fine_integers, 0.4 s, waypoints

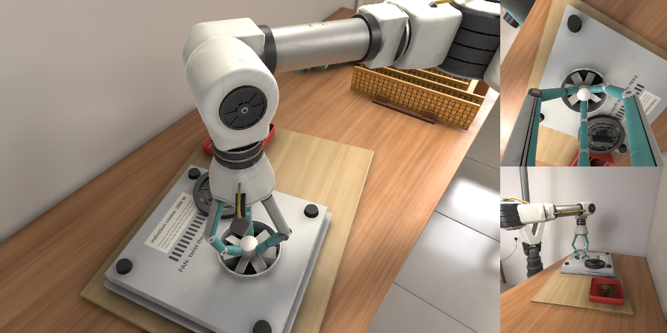R 527 17 71, 0 0 -100, 95 31 0, 23, tips 0 -17 198, 16 10 199, -15 10 199. Camera 290 193 553, 54 -44 -72, -67 -74 -6
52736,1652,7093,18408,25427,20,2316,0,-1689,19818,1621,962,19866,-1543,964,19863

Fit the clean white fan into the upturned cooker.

52761,1653,5833,18412,25419,17,875,0,201,19164,-1082,-541,18758,975,-530,18789
